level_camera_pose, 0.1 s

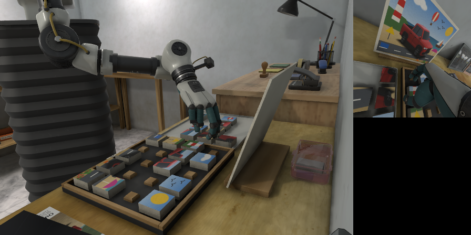R 62 233 624, 0 100 0, 50 0 -87, 48, tips 15 15 124, 24 78 126, 6 78 125, -10 40 66, -21 39 60. Base. Camera 292, -2 29 96, 100 5 0
R516558406500600500550500413048t500500500i500500500m500500500r500500500l500500500 B500500500

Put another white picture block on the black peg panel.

R522559420500600500570500429048l499500499
